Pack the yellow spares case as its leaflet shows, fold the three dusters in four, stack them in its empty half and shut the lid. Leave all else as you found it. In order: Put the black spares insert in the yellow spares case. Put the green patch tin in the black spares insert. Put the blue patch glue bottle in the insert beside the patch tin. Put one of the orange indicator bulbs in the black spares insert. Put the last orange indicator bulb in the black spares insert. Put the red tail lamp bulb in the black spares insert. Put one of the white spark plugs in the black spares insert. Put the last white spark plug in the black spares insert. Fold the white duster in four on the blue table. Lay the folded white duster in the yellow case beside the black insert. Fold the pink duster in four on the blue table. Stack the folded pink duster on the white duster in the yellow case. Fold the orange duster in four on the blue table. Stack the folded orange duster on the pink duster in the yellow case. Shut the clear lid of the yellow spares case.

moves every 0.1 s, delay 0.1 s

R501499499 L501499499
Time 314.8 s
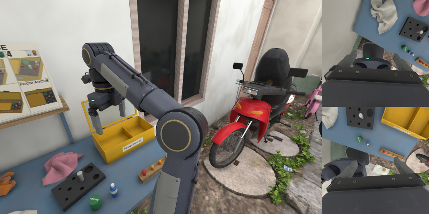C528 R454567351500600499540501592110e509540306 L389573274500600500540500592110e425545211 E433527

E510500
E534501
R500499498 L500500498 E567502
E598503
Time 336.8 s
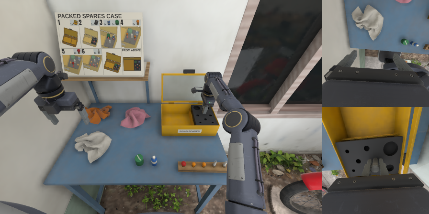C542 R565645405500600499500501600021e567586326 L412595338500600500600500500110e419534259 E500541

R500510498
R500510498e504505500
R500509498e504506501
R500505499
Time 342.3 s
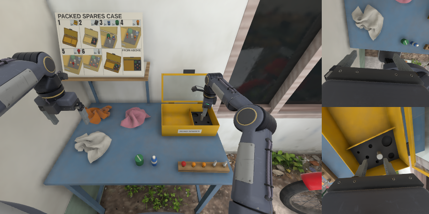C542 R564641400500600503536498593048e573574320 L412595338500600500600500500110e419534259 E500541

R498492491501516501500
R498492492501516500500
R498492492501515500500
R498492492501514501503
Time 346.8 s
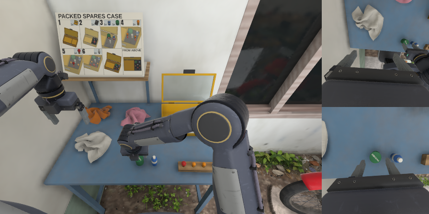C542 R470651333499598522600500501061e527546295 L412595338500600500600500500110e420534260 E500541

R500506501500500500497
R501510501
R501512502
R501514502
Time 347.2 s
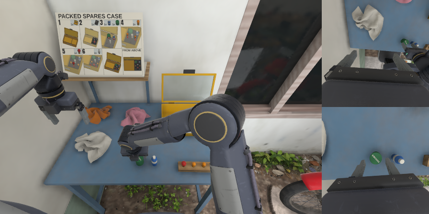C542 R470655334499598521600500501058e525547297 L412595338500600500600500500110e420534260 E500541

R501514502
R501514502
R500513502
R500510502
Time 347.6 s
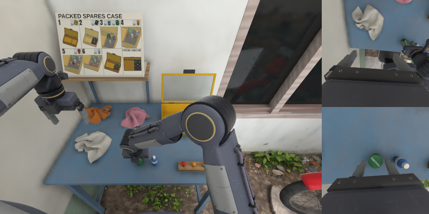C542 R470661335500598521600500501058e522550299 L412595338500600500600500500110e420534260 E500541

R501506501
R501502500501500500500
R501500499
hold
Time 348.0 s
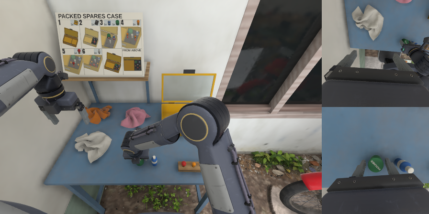C542 R470664336500598522600500501058e521551300 L412595338500600500600500500110e420534260 E500541

hold
R501499499500500500460
R501499499500500500460
R501499499500500500460
hold
R501499499500500500460
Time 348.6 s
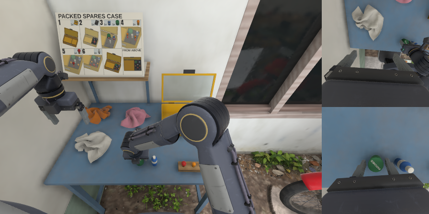C542 R470664336500598522600500501043e521551300 L412595338500600500600500500110e420534260 E500541

R500499499500500500490
R500499499500500500490
R501500499500500500490
hold
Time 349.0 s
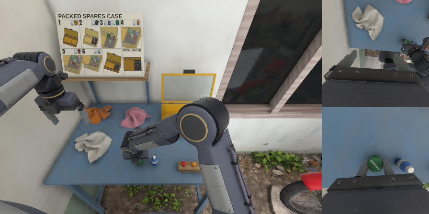C542 R470664336500598522600500501041e521551300 L412595338500600500600500500110e420534260 E500541

hold
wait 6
R502486500
R502471500
R501464499
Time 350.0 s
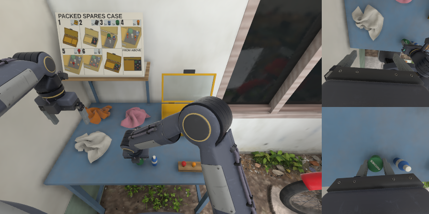C542 R470658336500598522600500501041e524549298 L412595338500600500600500500110e420534260 E500541

R503466500500501500500
R514474509
R528482520
R535486525
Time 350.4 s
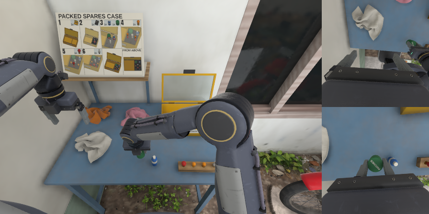C542 R476646340500598522600500500041e533544296 L412595338500600500600500500110e420534260 E500541

R535486524
R534485523
R534485524
R535485524
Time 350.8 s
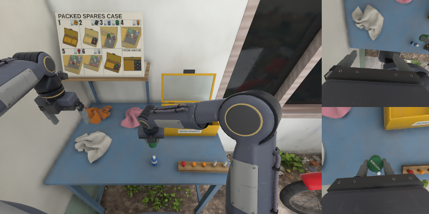C542 R491640351500598522600500500041e544543296 L412595338500600500600500500110e420534260 E500541

R535486523
R534485524e523502502
R534486524
R532491525
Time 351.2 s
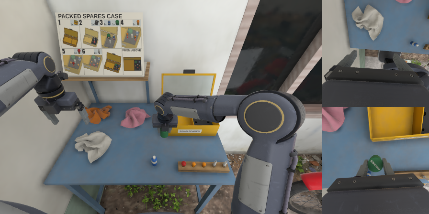C542 R506634362500598522600500500041e554543296 L412595338500600500600500500110e420534260 E500541

R531498526
R530501527
R530500527
R529500527
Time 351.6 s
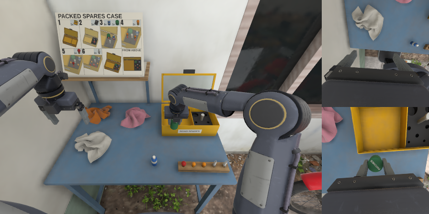C542 R519634374500598521600500500041e559547300 L412595338500600500600500500110e420534260 E500541

R529500526
R530500526
R529500527
R528500526
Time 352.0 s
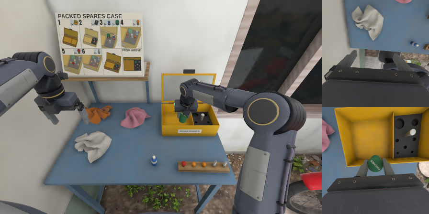C542 R532634386500598521600500500041e562552305 L412595338500600500600500500110e420534260 E500541

R529499527
R529500526
R530500526
R529500526
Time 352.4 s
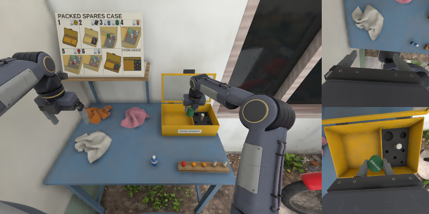C542 R545634398500598522600500501041e565559311 L412595338500600500600500500110e420534260 E500541

R529500527
R529500527
R528501526
R516509520
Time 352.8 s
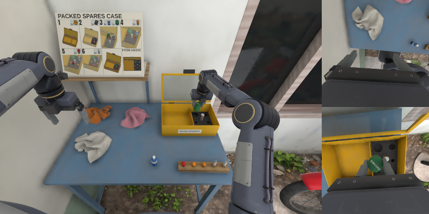C542 R557635410499598522600500501041e566570319 L412595338500600500600500500110e419534259 E500541

R505518515
R500522513
R500521512
R500517507
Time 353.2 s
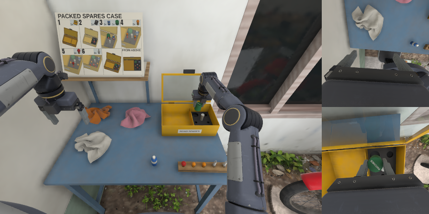C542 R558644417500598522600500501041e563581325 L412595338500600500600500500110e420534259 E500541

R500514501
R500513499
R500512499
R500512499
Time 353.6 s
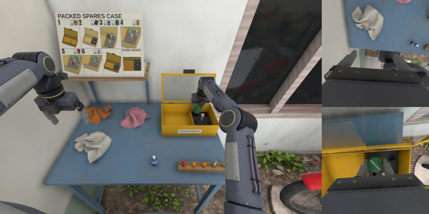C542 R558650417500598522600500501041e563583326 L412595338500600500600500500110e419534259 E500541

R500511499
R500509498
R500505498
R500502499
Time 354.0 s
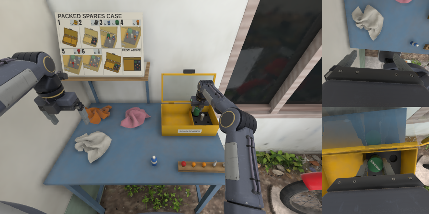C542 R558654417500598522600500500041e564585327 L412595338500600500600500500110e419534259 E500541

hold
hold
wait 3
R500498498
hold
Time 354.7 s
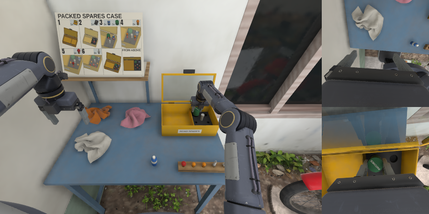C542 R558655417500598522600500500041e564585327 L412595338500600500600500500110e419534259 E500541

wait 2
R499500499
R499501499
R499501499
R499502499
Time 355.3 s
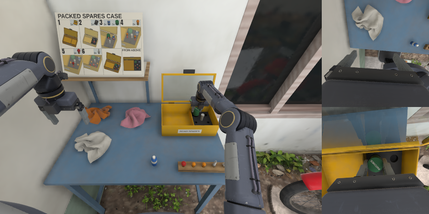C542 R558655417500598522600500500041e564585327 L412595338500600500600500500110e420534259 E500541

R499503499
R500503499
R500503499
R500503499
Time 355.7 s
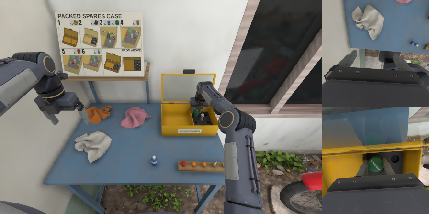C542 R558657417500598522600500500041e563585327 L412595338500600500600500500110e420534259 E500541

R500504499
R500504499
hold
hold
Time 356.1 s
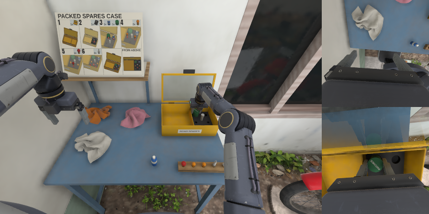C542 R558659417500598522600500500041e563586327 L412595338500600500600500500110e419534259 E500541

hold
R501500498
R501502498
R501503499
R500504499
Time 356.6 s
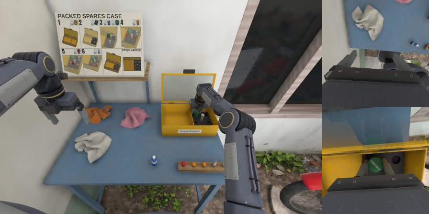C542 R558660417500598522600500500041e564586327 L412595338500600500600500500110e419534259 E500541

R500503498
R500503498
R500503498
R500503498499500499500
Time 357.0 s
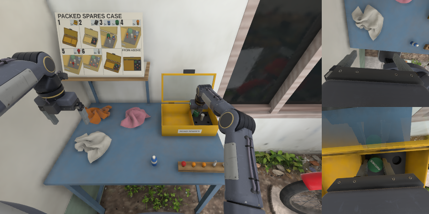C542 R558661417500597522600500500041e564587328 L412595338500600500600500500110e420534259 E500541

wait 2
R501501498
R501499498
R501497498
R500496499500500500500
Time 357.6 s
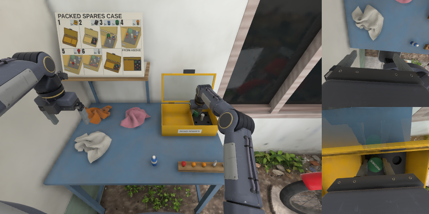C542 R558661417500598521600500500041e563587328 L412595338500600500600500500110e420534259 E500541

hold
R500498499
hold
hold
R500501499
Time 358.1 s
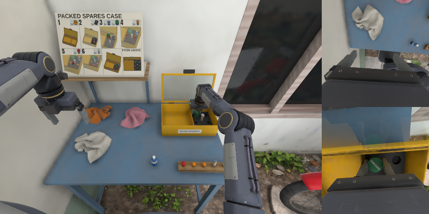C542 R558660417500598522600500500041e563587328 L412595338500600500600500500110e419534259 E500541

R500502499
R500503499
R500504499
R500505499
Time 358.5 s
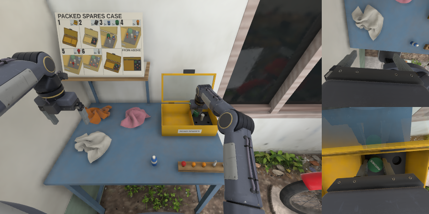C542 R558661417500598522600500500041e563587328 L412595338500600500600500500110e420534260 E500541

R500506499
R500507499
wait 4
R500505498
R500503498
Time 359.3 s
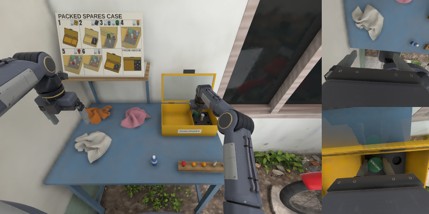C542 R558661418500598522600500500041e564587328 L412595338500600500600500500110e420534260 E500541

R500501498
R500500498
R500498498
R500496498
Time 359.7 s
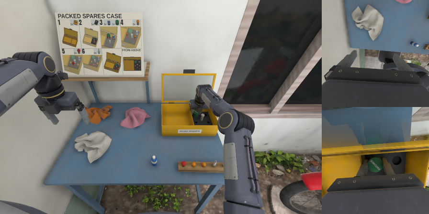C542 R558661417500598522600500500041e563587328 L412595338500600500600500500110e420534259 E500541

R500496499
hold
hold
R500495499
